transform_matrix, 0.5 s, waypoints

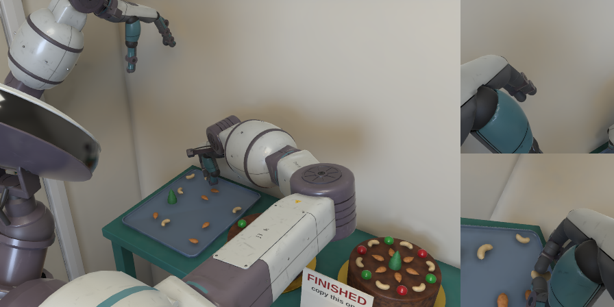R 854 219 896, 4 3 -100, 64 77 5, 0, tips 24 43 133, 28 70 135, 9 54 82. L 790 346 1289, 22 -1 -98, -97 12 -22, 119, tips 22 14 152, 30 -130 154, 6 -130 154. Camera -131 -520 1726, 71 48 -52, 55 -84 -2
right matrix: -0.771 0.635 0.037 0.854 0.637 0.770 0.035 0.219 -0.007 0.051 -0.999 0.896; gripper: 0.000; thumb: 0.024 0.043 0.133; index: 0.028 0.070 0.135; middle: 0.009 0.054 0.082
left matrix: -0.119 -0.968 0.222 0.790 -0.993 0.120 -0.010 0.346 -0.017 -0.222 -0.975 1.289; gripper: 0.119; thumb: 0.022 0.014 0.152; index: 0.030 -0.130 0.154; middle: 0.006 -0.130 0.154

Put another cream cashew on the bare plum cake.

right matrix: -0.899 0.438 0.018 0.817 0.438 0.898 0.041 0.107 0.002 0.045 -0.999 0.931; thumb: 0.025 0.046 0.132; index: 0.028 0.067 0.134; middle: 0.009 0.055 0.081
left matrix: -0.119 -0.968 0.222 0.790 -0.993 0.120 -0.008 0.345 -0.019 -0.221 -0.975 1.289
